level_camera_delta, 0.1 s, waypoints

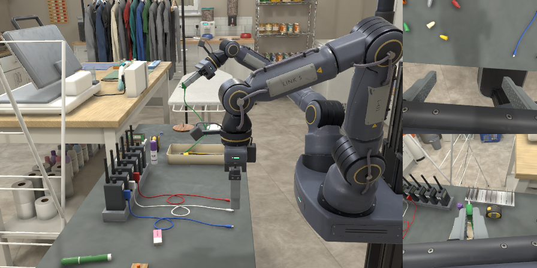R -65 321 1502, -78 58 -22, -23 7 97, 9. L 70 420 780, 0 100 0, 8 0 100, 110. Base. Camera 1426, -1 34 94, 100 2 0

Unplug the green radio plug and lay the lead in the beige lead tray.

R523627470487538478491 L500500499500500500500 B500500500
